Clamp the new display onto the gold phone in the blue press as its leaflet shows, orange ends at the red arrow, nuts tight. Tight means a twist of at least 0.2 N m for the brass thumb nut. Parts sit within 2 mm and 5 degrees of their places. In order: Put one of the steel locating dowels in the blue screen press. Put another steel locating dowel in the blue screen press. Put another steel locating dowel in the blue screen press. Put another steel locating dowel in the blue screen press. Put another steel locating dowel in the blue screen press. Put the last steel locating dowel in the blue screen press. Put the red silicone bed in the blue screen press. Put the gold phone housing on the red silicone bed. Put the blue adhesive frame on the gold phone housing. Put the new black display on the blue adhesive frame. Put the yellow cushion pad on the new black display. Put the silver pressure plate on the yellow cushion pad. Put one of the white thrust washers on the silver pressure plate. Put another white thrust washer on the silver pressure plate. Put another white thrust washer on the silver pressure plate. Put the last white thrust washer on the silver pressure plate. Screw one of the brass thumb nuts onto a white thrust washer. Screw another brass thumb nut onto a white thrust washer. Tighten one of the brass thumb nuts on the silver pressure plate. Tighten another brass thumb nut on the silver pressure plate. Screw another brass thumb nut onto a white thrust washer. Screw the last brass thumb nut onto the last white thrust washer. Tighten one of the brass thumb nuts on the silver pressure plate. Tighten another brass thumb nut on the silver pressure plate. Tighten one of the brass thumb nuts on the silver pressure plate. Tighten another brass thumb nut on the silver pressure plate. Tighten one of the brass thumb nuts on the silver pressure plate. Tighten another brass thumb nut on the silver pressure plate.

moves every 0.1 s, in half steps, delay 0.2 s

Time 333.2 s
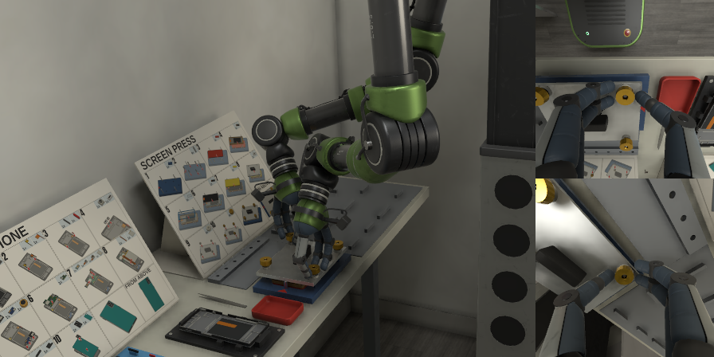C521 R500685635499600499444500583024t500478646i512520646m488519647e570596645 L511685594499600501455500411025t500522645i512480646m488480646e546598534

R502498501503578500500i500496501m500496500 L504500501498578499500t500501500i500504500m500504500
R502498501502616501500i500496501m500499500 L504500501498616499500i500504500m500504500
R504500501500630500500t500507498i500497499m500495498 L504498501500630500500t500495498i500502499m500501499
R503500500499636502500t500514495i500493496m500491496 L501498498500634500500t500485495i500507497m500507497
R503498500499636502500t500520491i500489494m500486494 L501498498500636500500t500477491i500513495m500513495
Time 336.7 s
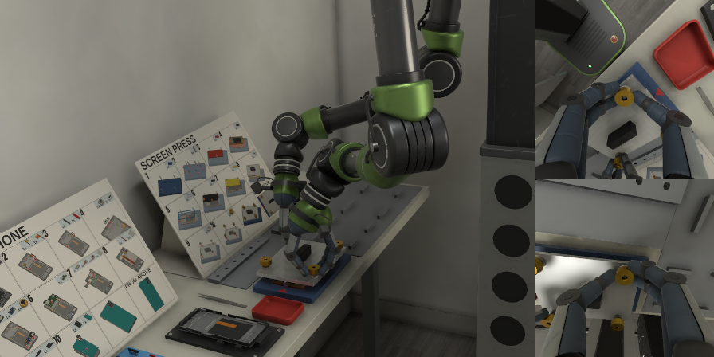C521 R500685635501600500547499588015t500481644i512512646m488515646e588599645 L510685594501600499400501498016t500518645i512485646m488485646e548594519

R506496499500602503500 L506496499503602500500t500480491
R504496498500586503500 L506498499503584500500m500513495
R504496498500572503500t500513495i500490496m500490496 L503496500504570501500t500486495i500508497m500508497
R502496497499546504500t500503499i500498499m500498499 L503496500503544502500t500497499i500502499m500502499
R502498497500514503500t500499500i500501500m500501500 L503498500502512501500t500501500i500499500m500499500
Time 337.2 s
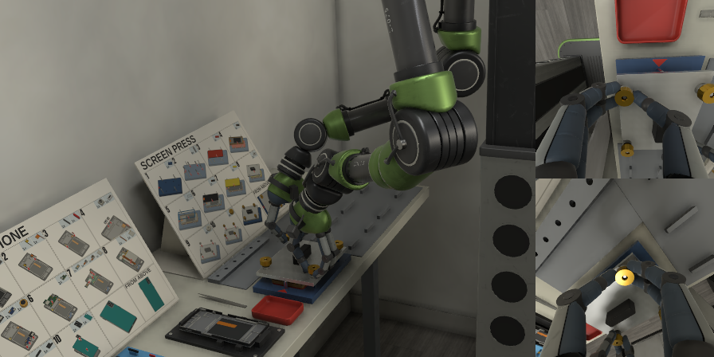C521 R500685635502600500593498537015t500481644i512512646m488515646e597599644 L510685594501600498423501564015t500518645i512485646m488485646e556591514

R504498498500476503500t500498500i500502500m500502500 L506498499501476498500t500502500i500498500m500498500
R503498500500448500500t500497500i500503500m500503500 L503498500501448498500t500503500i500497500m500497500
R501498498500430500500t500497500i500504500m500504500 L503500500502430501500t500503500i500495500m500495500
R500498500500410500500 L500500500502410501500t500503499i500495500m500495500
R498500499499390502500 L499498502500390503500i500496500m500496500
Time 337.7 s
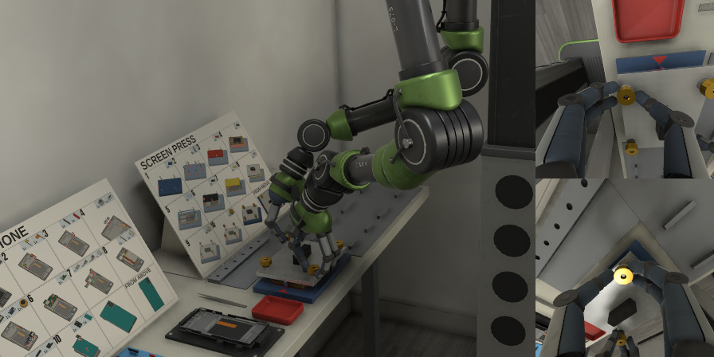C521 R501685635501600500591499542022t500477645i512515646m488518646e598599644 L511685594501600499420501560023t500523646i512482646m488482646e557591513

R497498500499374502500t500501500i500505500m500503500 L499498502500374503500
R497498500499366502500i500505500 L499498504500366503500t500499500
R497498500497364500500 L500498503499364502500
R500498500498364499500t500500501 L502498501498364499500
R500498500498364499500m500501500 L503498502498364499500
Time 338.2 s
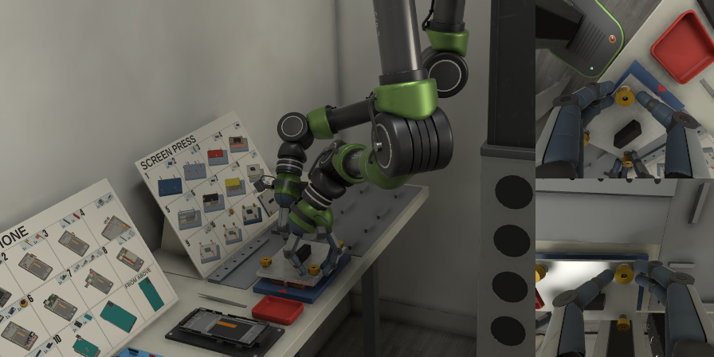C521 R500685635499600501519499598028t500477645i512522647m488522646e584598645 L511685594499600501405500469029t500524645i512478646m488478646e547595523

R503498500500366497500 L503498502498364499500
R503496500500396497500 L503498500498396499500
R503496500500440497500 L503498500498440499500
R503498500501476498500 L503500500498476499500
hold
